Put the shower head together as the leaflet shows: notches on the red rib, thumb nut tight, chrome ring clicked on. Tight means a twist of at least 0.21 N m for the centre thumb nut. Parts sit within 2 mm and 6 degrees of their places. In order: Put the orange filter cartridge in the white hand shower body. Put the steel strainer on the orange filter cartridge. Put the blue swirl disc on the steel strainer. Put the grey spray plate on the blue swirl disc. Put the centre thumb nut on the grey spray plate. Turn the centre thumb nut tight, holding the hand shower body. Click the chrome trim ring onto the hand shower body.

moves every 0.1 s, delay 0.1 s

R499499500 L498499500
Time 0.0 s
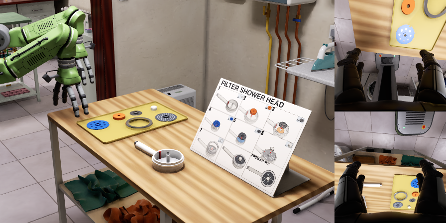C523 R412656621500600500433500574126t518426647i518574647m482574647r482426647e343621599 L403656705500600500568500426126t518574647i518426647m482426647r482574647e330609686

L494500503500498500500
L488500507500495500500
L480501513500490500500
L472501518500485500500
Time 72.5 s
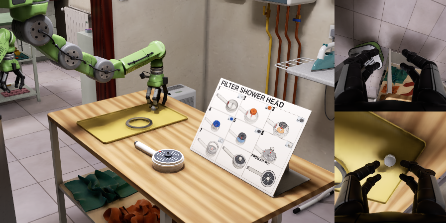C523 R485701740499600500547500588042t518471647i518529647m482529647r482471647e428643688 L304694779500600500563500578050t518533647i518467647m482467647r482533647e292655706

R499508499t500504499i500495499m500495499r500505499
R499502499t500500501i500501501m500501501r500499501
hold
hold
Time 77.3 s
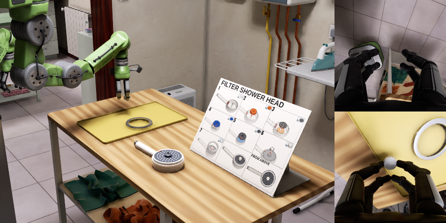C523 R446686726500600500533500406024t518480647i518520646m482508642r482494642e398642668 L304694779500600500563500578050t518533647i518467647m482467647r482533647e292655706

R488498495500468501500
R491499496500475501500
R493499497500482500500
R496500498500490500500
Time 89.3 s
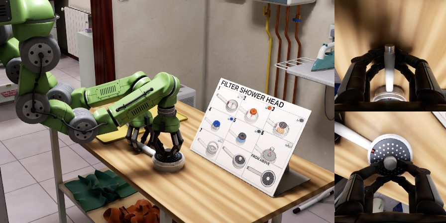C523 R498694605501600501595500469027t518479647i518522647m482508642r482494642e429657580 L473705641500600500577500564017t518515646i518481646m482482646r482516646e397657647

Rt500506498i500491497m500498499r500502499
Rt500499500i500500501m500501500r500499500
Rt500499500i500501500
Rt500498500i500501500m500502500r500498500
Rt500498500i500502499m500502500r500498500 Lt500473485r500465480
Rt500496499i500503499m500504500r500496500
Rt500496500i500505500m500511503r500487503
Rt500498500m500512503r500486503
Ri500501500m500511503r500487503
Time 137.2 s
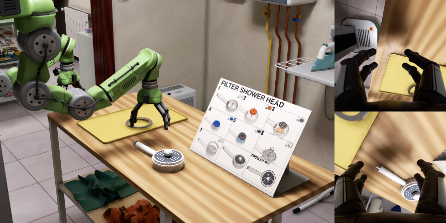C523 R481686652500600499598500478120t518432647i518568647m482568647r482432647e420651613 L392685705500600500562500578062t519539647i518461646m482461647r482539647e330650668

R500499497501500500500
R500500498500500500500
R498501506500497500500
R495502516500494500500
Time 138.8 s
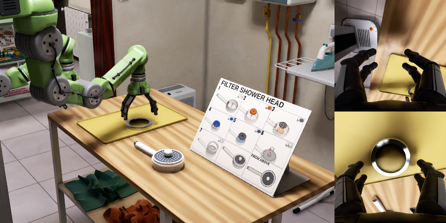C523 R467694697500600499590500543120t518432647i518568647m482568647r482432647e424650637 L392685705500600500562500578062t519539647i518461646m482461647r482539647e330650668

R499510501
hold
R499500499
hold
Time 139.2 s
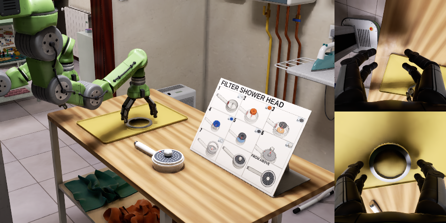C523 R467698698500600499590501544120t518432647i518568647m482568647r482432647e424652636 L392685705500600500562500578062t519539647i518461646m482461647r482539647e330650668

hold
hold
hold
R500499499
hold
R500499499
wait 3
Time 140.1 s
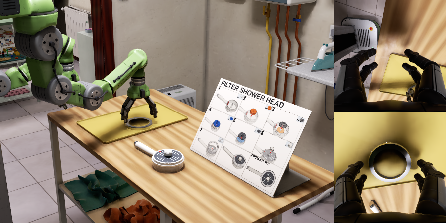C523 R467698697500600499590501544120t518432647i518568647m482568647r482432647e424652636 L392685705500600500562500578062t519539647i518461646m482461647r482539647e330650668

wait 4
R499507499t500496500i500503500m500504500r500496500
R499514500
R499517499
R499514500
R499508499
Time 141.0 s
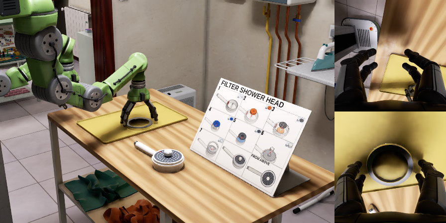C523 R467703697500600499590501544126t518428647i518571647m482572646r482428647e423654636 L392685705500600500562500578062t519539647i518461646m482461647r482539647e330650668

hold
R500500499
hold
Rt500503500i500498500m500497500r500502500
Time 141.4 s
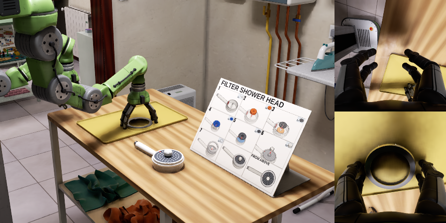C523 R467705697500600499590500544125t518429647i518571647m482570647r482429647e423655636 L392685705500600500562500578062t519539647i518461646m482461647r482539647e330650668

Rt500505500i500496500m500495500r500505500
Rm500495500
Rt500504500i500495500m500495500r500504500
Rt500503500i500495500m500495500r500504500
Ri500495500m500495500r500504500
Rt500503500i500495500m500494500r500504500
Ri500494500m500494500r500504500
Rt500503500m500499501r500499500
Rt500498500i500494501r500499500
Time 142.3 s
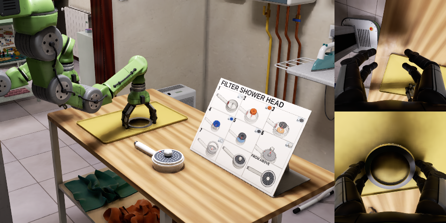C523 R467705697500600499590500544112t518436647i518564646m482563646r482436647e423655636 L392685705500600500562500578062t519539647i518461646m482461647r482539647e330650668

Ri500493501
Rt500511502i500483502m500481502r500518502
Rt500525502i500465501m500463500r500537501
Rt500536500i500450496m500448495r500552497
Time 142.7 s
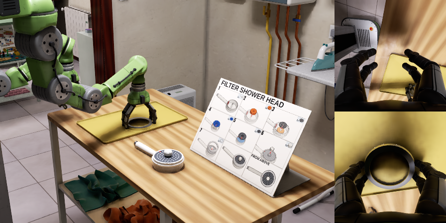C523 R467705697500600500590500544108t518437647i518561646m482561647r482438647e423655636 L392685705500600500562500578062t519539647i518461646m482461647r482539647e330650668

R499499499t500533500i500449495
R498494499r500549497
R499487499
R500474499
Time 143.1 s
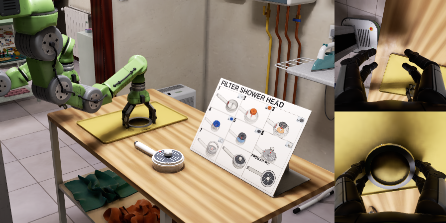C523 R467703697500600499590500544106t519438647i518560646m482560647r482438647e423654636 L392685705500600500562500578062t519539647i518461646m482461647r482539647e330650668

R501465496
R506463482
R512470466
R516481452
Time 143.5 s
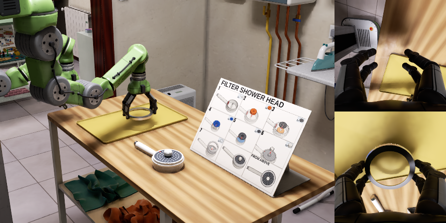C523 R470689691500600500590500544106t519438647i518560646m482560647r482438647e424649633 L392685705500600500562500578062t519539647i518461646m482461647r482539647e330650668

R518491446
R519497445
R520498445499501500500
R520498445
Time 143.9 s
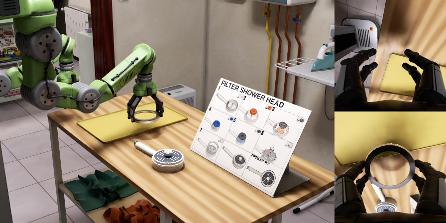C523 R478687669500600500590500543106t519438647i518560646m482560647r482438647e423649621 L392685704500600500562500578062t519539647i518461646m482461647r482539647e330650668

R519497444
R519497444
R519497444
R519497445499501500500
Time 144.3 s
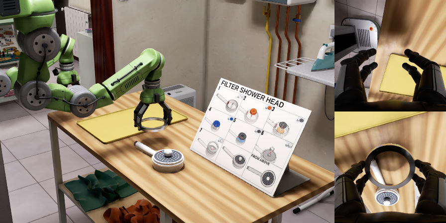C523 R486686647500600500590500543106t519438647i518560646m482560647r482438647e422649612 L392685705500600500562500578062t519539647i518461646m482461647r482539647e330650668

R519497444
R519498445
R518498445
R517497449
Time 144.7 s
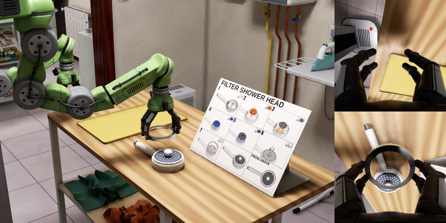C523 R494685625500600500591500542106t519438647i518560646m482560647r482438647e424647606 L392685705500600500562500578062t519539647i518461646m482461647r482539647e330650668

R515497455
R511501466
R507505477
R503510488
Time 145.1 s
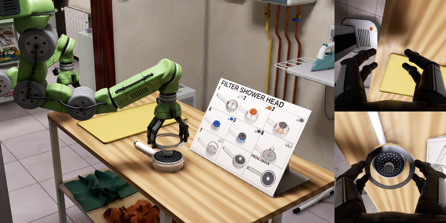C523 R500686611500600500591500542106t519438647i518560646m482560647r482438647e427647602 L392685704500600500562500578062t519539647i518461646m482461647r482539647e330650668

R500512495
R499508499
hold
hold
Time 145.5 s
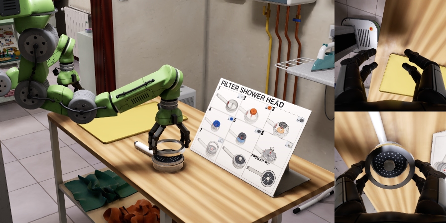C523 R500689609500600499591500542106t519438647i518560646m482560647r482438647e427649601 L392685705500600500562500578062t519539647i518461646m482461647r482539647e330650668

R499499500500501500500
Rt499532500i501449495m501450495r501548497
Ri501449495m501450495r501548497e495486499
Ri501449495m501450495r501548497
Ri501450495m501450495r501548497e495488499
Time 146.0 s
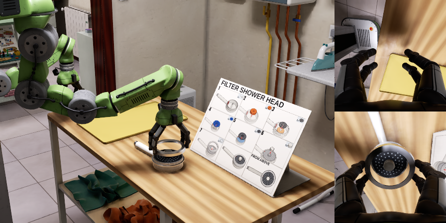C523 R500689609499600499591501541106t519438647i518560646m482560647r482438647e427648601 L392685705500600500562500578062t519539647i518461646m482461647r482539647e330650668

Ri501450495m501450495r501548497
Ri501450495m501450495r501548497
Ri501449495m501450495r501548497
Ri501449495m501450495r502548497
Ri502449495m502450495r502548497
Ri502450495m502450495r502548497
Ri502450495m502450495r502548497
Ri502449495m502450495r502548497
R498501501i502449495m502450495r502548497
R498503501i502449495m502450495r502548497
R497505501i502450495m502450495r502548497
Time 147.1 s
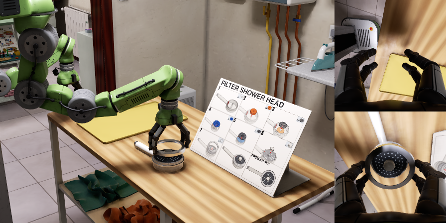C523 R500690609500600499591501541106t519438647i518560647m482560647r482438647e426649602 L392685705500600500562500578062t519539647i518461646m482461647r482539647e330650668

R497505501i502450495m502450495r502548497
R497505501i502449495m502450495r502548497
R499505500i502449495m502450495r502548497
R499505500i502449495m502450495r502548497
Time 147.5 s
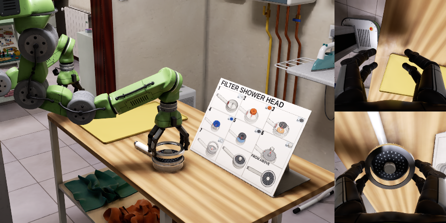C523 R499692610500600499591501541106t519438647i518560647m482560647r482438647e426650602 L392685705500600500562500578062t519539647i518461646m482461647r482539647e330650668

R499505500i502450495m502450495r502548497
R499505500i502450495m502450495r502548497
R499505500t498532500i502449495m502450495r502548497
R498505500i502449495m502450495r502548497
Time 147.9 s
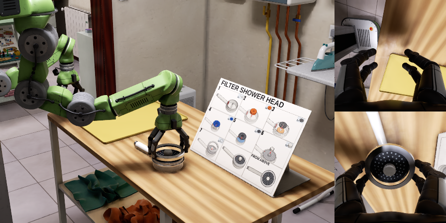C523 R499695610500600499591501541106t519438647i518560646m482560647r482438647e426652602 L392685705500600500562500578062t519539647i518461646m482461647r482539647e330650668

R499505500i502449495m502450495r502548497
R499505499t499532500i502450495m502450495r502548497
R499505499i502450495m502450495r502548497
R499505500i502450495m502450495r502548497
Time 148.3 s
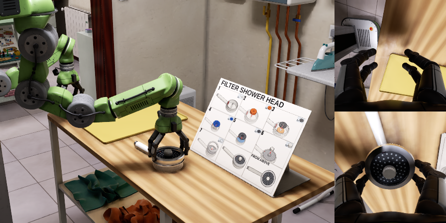C523 R499697610499600499591501541106t518438647i518560647m482560647r482438647e425653601 L392685705500600500562500578062t519539647i518461646m482461647r482539647e330650668

R499505500i502450495m502450495r502548497
R498505500i502450495m502450495r502548497
R498506500i502450495m502450495r502548497
R498509500i502450495m502450495r502548497
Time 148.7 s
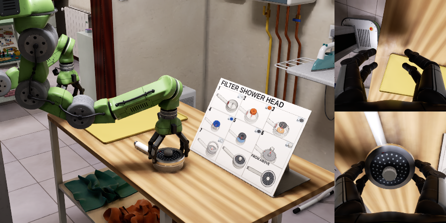C523 R500699610500600500591500541106t518438647i518560646m482560647r482438647e425654601 L392685705500600500562500578062t519539647i518461646m482461647r482539647e330650668

R498511500i502450495m502450495r502548497
R498513500i502450495m502450495r502548497
R498515500t500533500i500452496m500451495r500549497
R498516500
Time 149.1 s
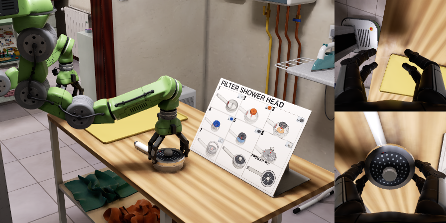C523 R500699610501600499591500541106t518437647i518560646m482560647r482438647e425654602 L391685705501600500562500578062t519539647i518461646m482461647r482539647e330650668

R498519500
R498520500
R502501500500500500500
hold
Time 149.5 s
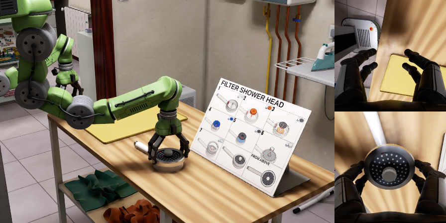C523 R500699610501600499591500542106t519437647i518559646m482559647r482438647e426654602 L391685704501600500562500578062t519539647i518461646m482461647r482539647e330650668

hold
hold
hold
hold
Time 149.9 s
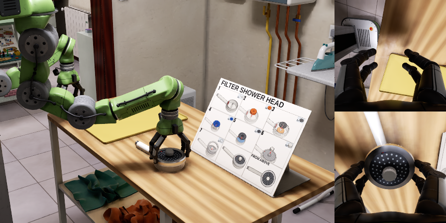C523 R501699610500600499591500542106t519437647i518559646m482559647r482438647e426654602 L392685705500600500562500578062t519539647i518461646m482461647r482539647e330650668

R498502499t500522502i500468500m500468500r500533501
R498501499t500505501i500492501m500492501r500508501
R498500499t500499500i500501500m500501500r500499500
R498499499t500499500i500501500m500501500r500499500
R498497499t500498500i500501500m500501500r500498500
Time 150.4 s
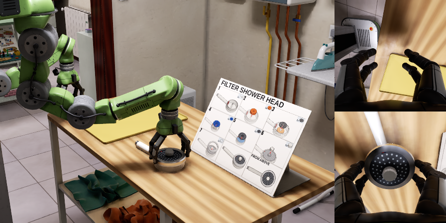C523 R501699610500600499591500542110t519436647i518562646m482562647r482436646e426654602 L392685705500600500562500578062t519539647i518461646m482461647r482539647e330650668

R498494499t500498500i500501501m500501501r500498501
R499484500t500494500i500507501m500506501r500493501
R499473500t499491500i500513500m500512500r500491500
R499464501i500510500m500510500
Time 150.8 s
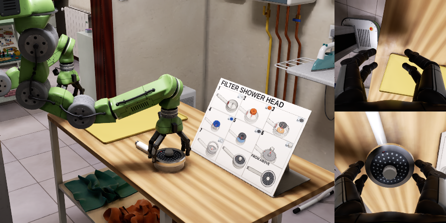C523 R501695610501600499591500541120t519431647i518567647m482566647r482431647e426651602 L392685704500600500562500578062t519539647i518461646m482461647r482539647e330650668

R498462500r500497500
R499467500m500501500
R499476500t500501500i500499500
R499487500
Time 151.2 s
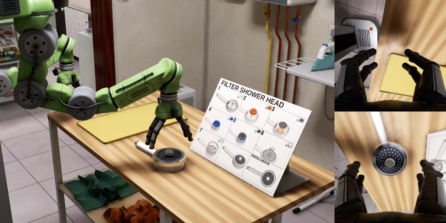C523 R500681610501600499591499542126t518425646i518575646m482574647r482425647e428643602 L392685705500600500562500578062t519539647i518461646m482461647r482539647e330650668

hold
R499499500
hold
hold
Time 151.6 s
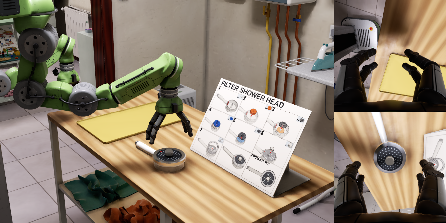C523 R500679610501600499591500542126t518426646i518574646m482574647r482426647e428642602 L392685705500600500562500578062t519539647i518461646m482461647r482539647e330650668

hold
hold
hold
hold
